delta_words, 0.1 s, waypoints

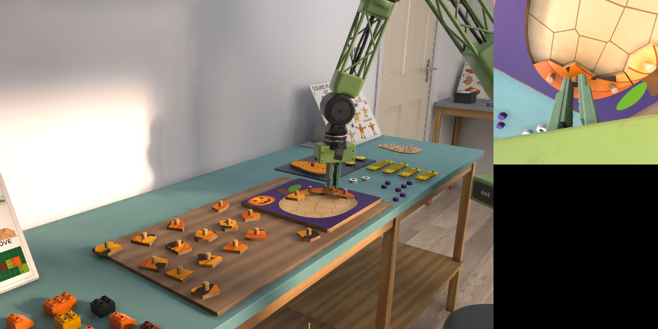R 256 461 1341, 0 100 0, -98 0 -22, 10. Base. Camera 497, 0 28 96, 100 0 0

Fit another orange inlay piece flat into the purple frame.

R right 1 down 10 away 2 close 2 B500500500
